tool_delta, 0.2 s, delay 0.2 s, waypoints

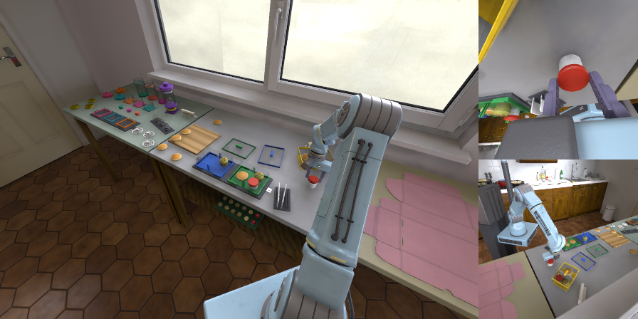R 303 613 579, -12 98 -18, 85 0 -53, 43. Base. Head -18 42. Camera 1461, 0 67 74, 100 0 0

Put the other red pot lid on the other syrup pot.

R495500505501518500482 B501500500 E498500
